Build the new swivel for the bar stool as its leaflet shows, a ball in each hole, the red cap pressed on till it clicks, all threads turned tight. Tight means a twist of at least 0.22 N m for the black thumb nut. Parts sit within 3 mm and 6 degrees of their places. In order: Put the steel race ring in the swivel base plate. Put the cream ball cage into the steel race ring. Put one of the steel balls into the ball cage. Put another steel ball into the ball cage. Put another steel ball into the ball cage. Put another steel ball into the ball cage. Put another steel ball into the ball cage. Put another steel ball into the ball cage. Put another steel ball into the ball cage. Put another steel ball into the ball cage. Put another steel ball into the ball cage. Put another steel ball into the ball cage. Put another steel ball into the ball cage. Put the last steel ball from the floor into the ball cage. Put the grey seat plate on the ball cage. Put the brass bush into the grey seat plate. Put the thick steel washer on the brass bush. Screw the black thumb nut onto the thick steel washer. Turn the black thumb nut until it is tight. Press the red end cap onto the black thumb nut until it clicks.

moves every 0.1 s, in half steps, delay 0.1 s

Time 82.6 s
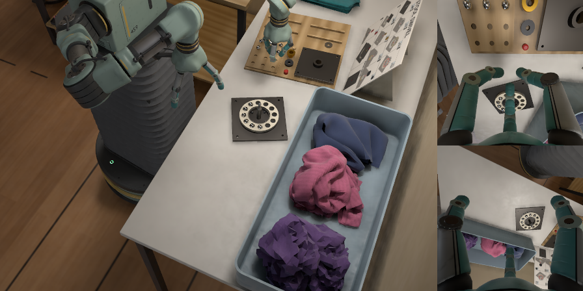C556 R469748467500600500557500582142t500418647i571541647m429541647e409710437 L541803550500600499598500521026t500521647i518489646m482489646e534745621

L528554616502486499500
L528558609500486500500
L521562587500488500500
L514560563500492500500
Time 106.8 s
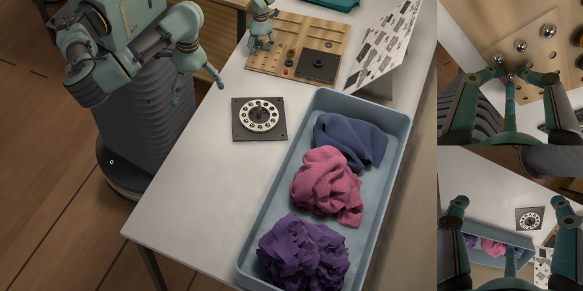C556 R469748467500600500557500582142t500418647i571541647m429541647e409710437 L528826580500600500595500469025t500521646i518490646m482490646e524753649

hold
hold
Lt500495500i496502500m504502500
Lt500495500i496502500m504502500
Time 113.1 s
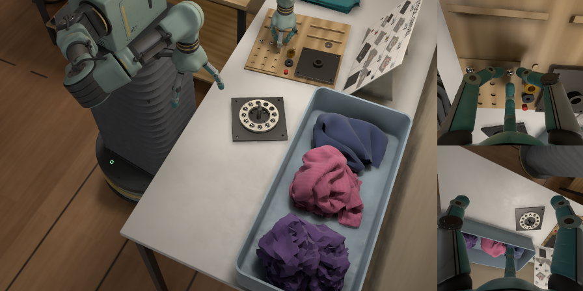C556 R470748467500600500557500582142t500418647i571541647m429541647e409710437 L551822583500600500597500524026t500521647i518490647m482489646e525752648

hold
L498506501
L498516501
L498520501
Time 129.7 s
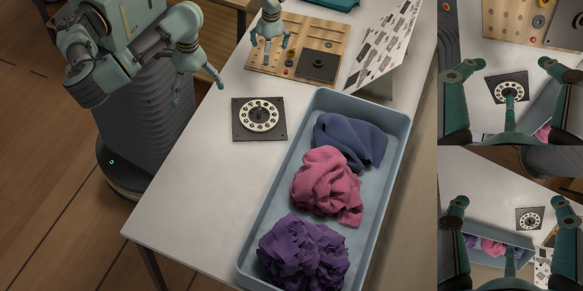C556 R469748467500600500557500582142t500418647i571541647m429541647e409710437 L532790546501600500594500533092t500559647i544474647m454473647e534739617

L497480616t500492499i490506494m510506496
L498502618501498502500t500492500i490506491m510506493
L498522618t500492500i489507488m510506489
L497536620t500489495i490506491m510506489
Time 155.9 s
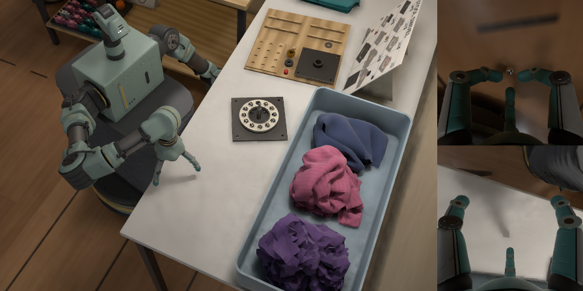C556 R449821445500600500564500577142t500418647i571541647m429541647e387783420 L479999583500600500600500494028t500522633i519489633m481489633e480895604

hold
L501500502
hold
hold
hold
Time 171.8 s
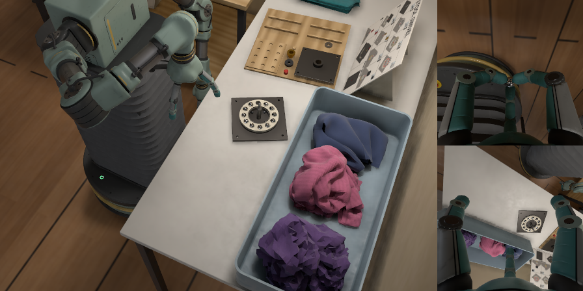C556 R471748462500600500544500590142t500418647i571541647m429541647e417710423 L466940604500600500598500518013t500514632i513493632m487493632e465817632

B496497574
B496497571
B496498564
B497499555
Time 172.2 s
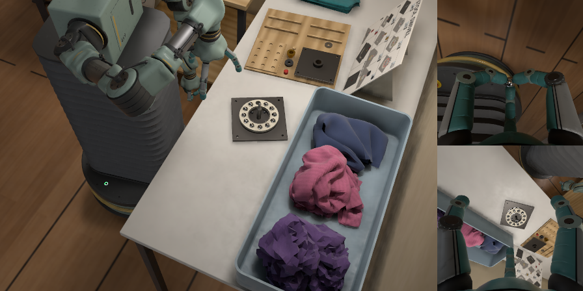C556 R486748480500600500524500597142t500418647i571541647m429541647e441710431 L452940618500600500592500538013t500514632i513493632m487493632e445817645

B497499543
B498499529
B499500514
hold
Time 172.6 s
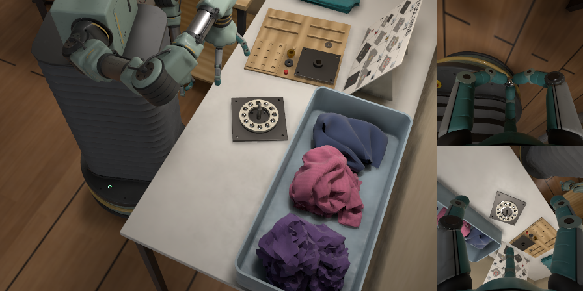C556 R491748490500600500515500599142t500418647i571541647m429541647e451710436 L444940623500600500589500546013t500514632i513493632m487493632e435817650

hold
hold
hold
L511492488
L524486471
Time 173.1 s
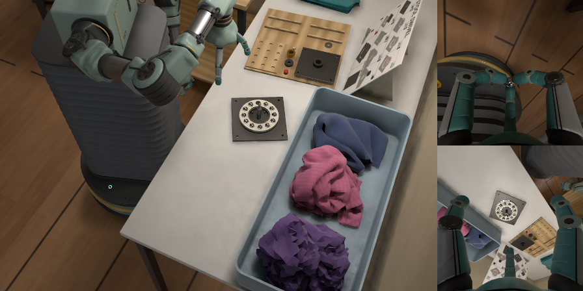C556 R491748490500600500515500599142t500418647i571541647m429541647e451710436 L445940623500600500589500546013t500514632i513493632m487493632e435817650

L544472448500498500500
L560460428
L566442416500498500500
L564428413500498500500e562478484
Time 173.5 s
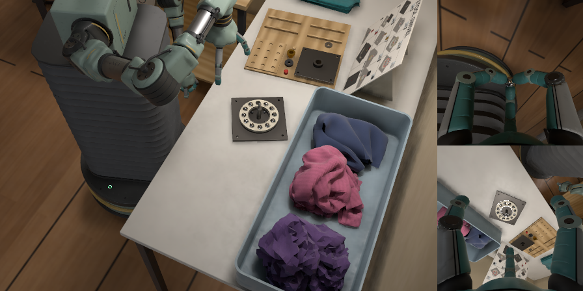C556 R491748490500600500515500599142t500418647i571541647m429541647e451710436 L453935614500600500588500547013t500514632i513493632m487493632e442815647

L556412418e563468493
L547400424500498500500e560462500
L538388438500498500500e556456510
L531378450e552450516
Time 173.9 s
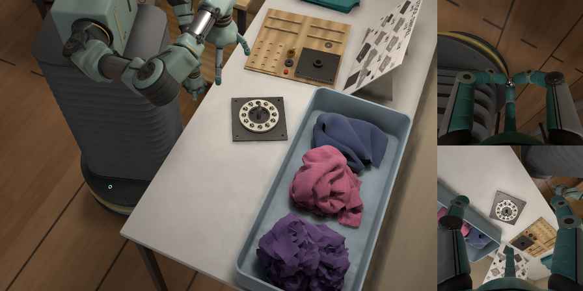C556 R491748490500600500515500599142t500418647i571541647m429541647e451710436 L463920600500600500588500548013t500514632i513493632m487493632e452809647

L525372461500498500500e549446522
L523370470e547442523
L519368475e545440523
L516366482501498502500e542438522
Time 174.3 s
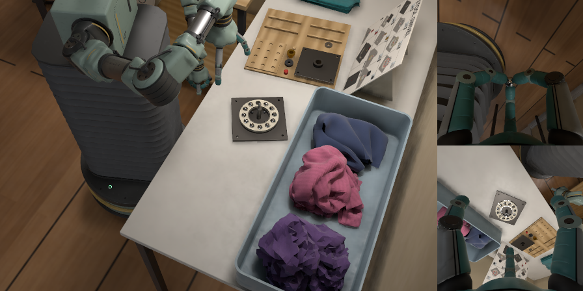C556 R491748490500600500515500599142t500418647i571541647m429541647e451710436 L467898593501600500587499549013t500514632i513493632m487493632e460799652

L514364485e541436521
L514364488500498500500e540434519
L515364490500498500500e537434516
L515366490e537432511
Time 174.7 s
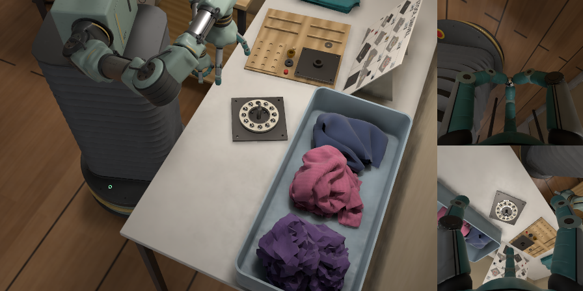C556 R491748490500600500515500599142t500418647i571541647m429541647e451710436 L470874590501600500587499550013t500514632i513493632m487493632e467788656

L515366490e537430508
L515366490501498502500e538428506
L513364491e536428502
L515364490500498500500e533428499
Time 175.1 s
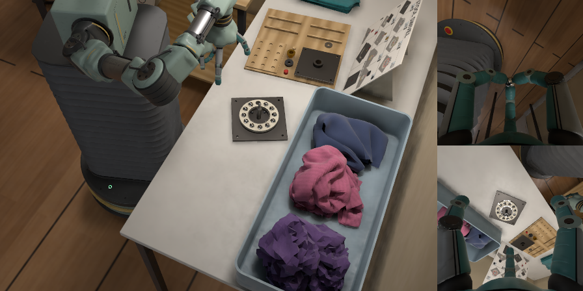C556 R491748490500600500515500599142t500418647i571541647m429541647e451710436 L473851588500600500586500551013t500514632i513493632m487493632e473775657

L512364489500498500500e532426497
L514366488e532426493
L519366485e533422487
L526370478501498502500e535420481
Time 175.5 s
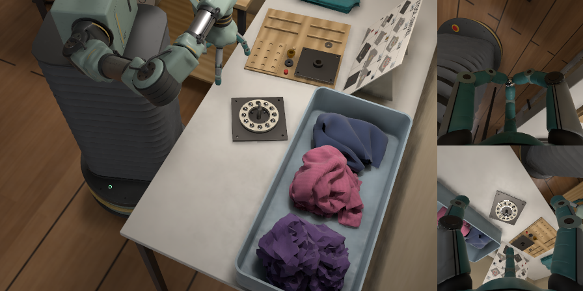C556 R491748490500600500515500599142t500418647i571541647m429541647e451710436 L476830587501600500585499552013t500514632i513493632m487493632e477765657

L543380463e540426466
L558396451
L577422435500498500500
L589446425
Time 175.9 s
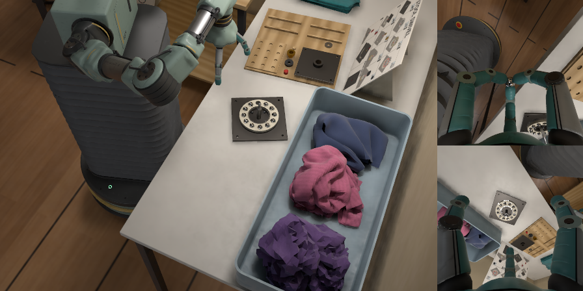C556 R491748490500600500515500599142t500418647i571541647m429541647e451710436 L484807580500600500585500553013t500514632i513493632m487493632e486750648

L597470419
L599486415500498500500
L601494414
L599498418499498498500
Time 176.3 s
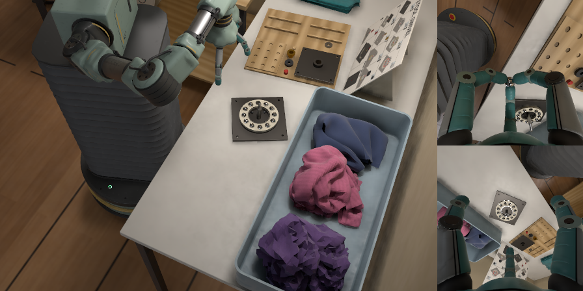C556 R491748490500600500515500599142t500418647i571541647m429541647e451710436 L501802566499600501584500554013t500514632i513493632m487493632e493746633

L590498426
L576498438
L556498454499498498500
L537498470
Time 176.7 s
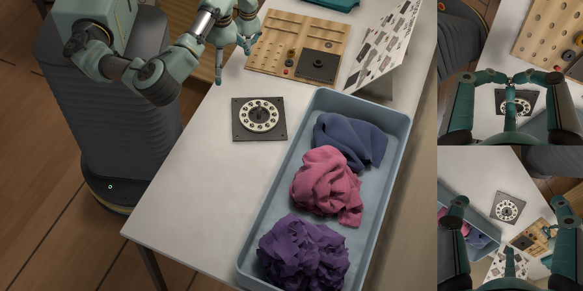C556 R491748489500600500515500599142t500418647i571541647m429541647e451710436 L517802553499600500584501554013t500514632i513493632m487493632e497745619

L519498485
hold
hold
hold
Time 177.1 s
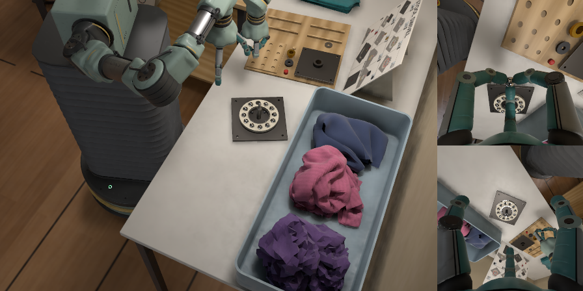C556 R491748489500600500515500599142t500418647i571541647m429541647e451710436 L521802550499600500583500555013t500514632i513493632m487493632e497744616

hold
hold
hold
L497498502
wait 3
B500501497
B502505486
B505511469
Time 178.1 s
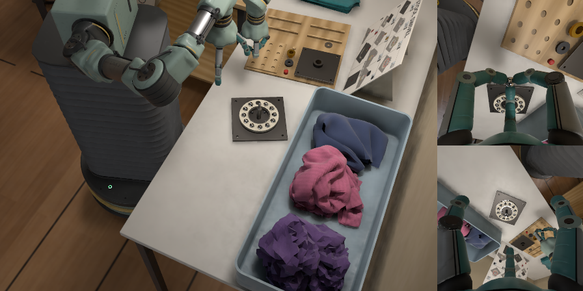C556 R491748489500600500516500599142t500418647i571541647m429541647e449710436 L521802549500600500584500555013t500514632i513493632m487493632e498745615

B507516454
B508520442
B510523434
B511525429
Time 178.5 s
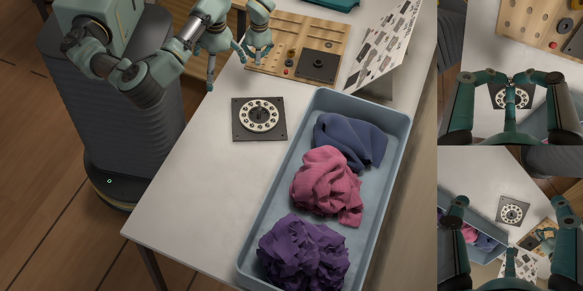C556 R485748481500600500530500596142t500418647i571541647m429541647e435710435 L524802537499600500591500542013t500514632i513493632m487493632e512745604

B511525429
B510523433
B509520441
B507516452
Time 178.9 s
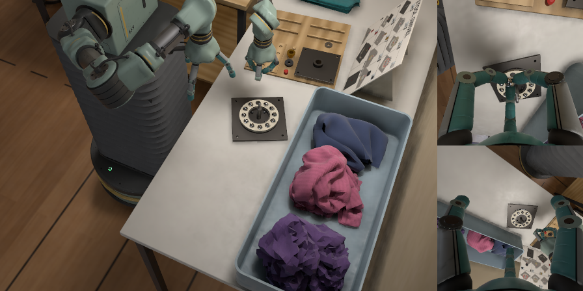C556 R476748473500600500548500588142t500418647i571541647m429541647e417710437 L524802519499600500597501523013t500514632i513493632m487493632e526745588

B505512467
B503506483
hold
hold
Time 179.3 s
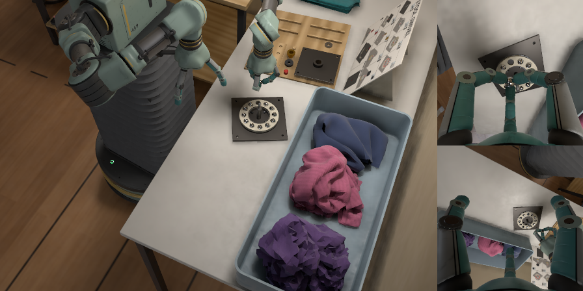C556 R471748469500600500556500583142t500418647i571541647m429541647e411710438 L524802512499600500599501514013t500514632i513493632m487493632e530745582

L495512496 B500500500
L495532493
L498562494500502500500
L499580496
